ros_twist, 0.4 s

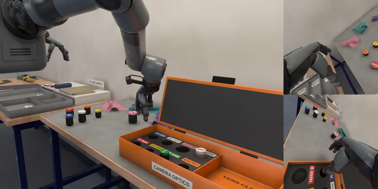R 424 -270 134, 0 0 -100, 51 86 0, 65, tips 16 6 124, 27 87 125, 6 87 125, -13 40 67. L 408 455 318, 1 1 -100, -100 1 -1, 96, tips 17 13 122, 29 -106 123, 6 -107 125, -18 -107 121. Camera -159 -885 397, 67 71 -21, 73 -68 0

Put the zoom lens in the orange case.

right_twist: {linear: {x: 0.084, y: 0.191, z: -0.002}, angular: {x: 0.00, y: 0.00, z: 0.00}}
right_gripper: {position: 0.065}
right_thumb: {thumb_x: 0.000, thumb_y: 0.000, thumb_z: 0.000}
right_index: {index_x: 0.000, index_y: 0.000, index_z: 0.000}
right_middle: {middle_x: 0.000, middle_y: 0.000, middle_z: 0.000}
right_ring: {ring_x: 0.000, ring_y: 0.000, ring_z: 0.000}
left_twist: {linear: {x: 0.000, y: 0.000, z: 0.000}, angular: {x: 0.00, y: 0.00, z: 0.00}}
left_gripper: {position: 0.096}
left_thumb: {thumb_x: 0.000, thumb_y: 0.000, thumb_z: 0.000}
left_index: {index_x: 0.000, index_y: 0.000, index_z: 0.000}
left_middle: {middle_x: 0.000, middle_y: 0.000, middle_z: 0.000}
left_ring: {ring_x: 0.000, ring_y: 0.000, ring_z: 0.000}
